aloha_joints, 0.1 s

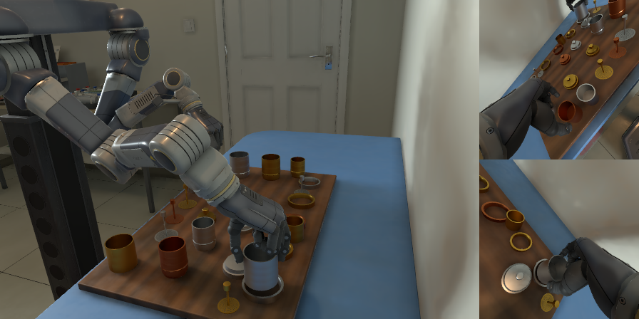R joints -4 54 38 61 -3 -81 -48, 656 -282 88, 0 0 -100, 94 34 0, 36, tips 15 10 124, 15 80 125, 6 44 68, -10 41 61, -22 40 55. L joints -97 31 98 132 -12 -92 -36, 368 112 95, 0 0 -100, -94 34 0, 43, tips 15 -7 125, 15 -86 125, 6 -44 74, -10 -40 67, -21 -39 60. Torso joints 570. Base. Camera 815 -764 458, -34 87 -36, 94 35 -5
[-1.695, 0.538, 1.713, 2.299, -0.207, -1.611, -0.627, 0.45, 0.015, -0.007, 0.125, 0.015, -0.086, 0.125, 0.006, -0.044, 0.074, -0.010, -0.040, 0.067, -0.021, -0.039, 0.060, -0.066, 0.938, 0.663, 1.062, -0.057, -1.408, -0.846, 0.38, 0.015, 0.010, 0.124, 0.015, 0.080, 0.125, 0.006, 0.044, 0.068, -0.010, 0.041, 0.061, -0.022, 0.040, 0.055, 0.570, 0.000, 0.000, 0.000]

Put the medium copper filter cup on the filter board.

[-1.695, 0.538, 1.714, 2.300, -0.207, -1.611, -0.627, 0.44, 0.015, -0.007, 0.125, 0.015, -0.087, 0.125, 0.006, -0.043, 0.073, -0.010, -0.041, 0.066, -0.021, -0.039, 0.060, -0.066, 0.933, 0.664, 1.051, -0.054, -1.393, -0.847, 0.22, 0.015, 0.015, 0.124, 0.015, 0.075, 0.125, 0.006, 0.044, 0.068, -0.010, 0.041, 0.061, -0.021, 0.040, 0.055, 0.570, 0.000, 0.000, 0.000]
